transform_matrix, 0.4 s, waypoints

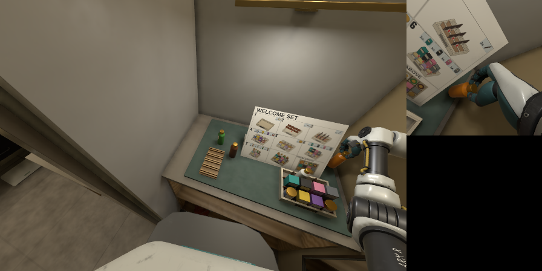R 569 -594 165, -1 -19 -98, 100 -3 0, 18, tips 15 29 124, 24 62 126, 6 62 125, -10 41 57, -22 41 51. Base. Camera 71 9 718, 65 13 -75, 20 -98 0
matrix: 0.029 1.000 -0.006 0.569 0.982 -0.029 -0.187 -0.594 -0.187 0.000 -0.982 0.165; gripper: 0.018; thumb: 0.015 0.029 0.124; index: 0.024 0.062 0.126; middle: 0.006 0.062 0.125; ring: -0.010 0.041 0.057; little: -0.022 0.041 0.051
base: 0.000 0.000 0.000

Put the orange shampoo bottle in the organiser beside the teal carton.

matrix: 0.292 0.952 -0.091 0.526 0.917 -0.305 -0.258 -0.577 -0.273 -0.008 -0.962 0.233; gripper: 0.003; thumb: 0.016 0.040 0.121; index: 0.023 0.056 0.124; middle: 0.006 0.057 0.123; ring: -0.011 0.042 0.056; little: -0.021 0.041 0.051
base: 0.000 0.000 -0.001
